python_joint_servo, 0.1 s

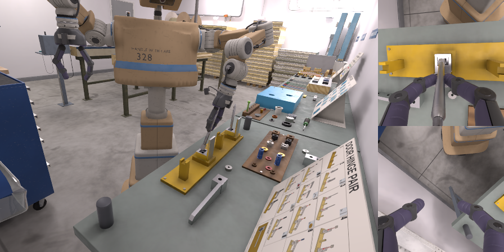R joints 142 36 -125 111 -75 37 74, 357 -291 1146, 0 0 -100, 12 99 0, 50, tips 0 -33 146, 0 33 147. L joints 104 30 -114 90 -60 19 108, 434 193 978, -1 -26 -97, -71 68 -17, 7, tips 0 11 145, 0 -12 146. Torso joints 563. Base. Camera 1115 -48 1311, -89 20 -42, 18 98 8
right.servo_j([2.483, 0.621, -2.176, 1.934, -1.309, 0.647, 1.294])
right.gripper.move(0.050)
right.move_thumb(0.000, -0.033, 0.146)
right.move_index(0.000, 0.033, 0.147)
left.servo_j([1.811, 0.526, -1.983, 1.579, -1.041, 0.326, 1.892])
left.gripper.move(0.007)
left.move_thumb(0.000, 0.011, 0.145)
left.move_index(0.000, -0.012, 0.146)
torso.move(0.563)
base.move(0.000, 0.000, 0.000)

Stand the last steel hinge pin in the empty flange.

right.move_thumb(0.000, -0.034, 0.146)
left.servo_j([1.793, 0.541, -1.981, 1.580, -1.026, 0.318, 1.893])
left.gripper.move(0.000)
left.move_thumb(0.000, 0.001, 0.141)
left.move_index(0.000, 0.004, 0.138)
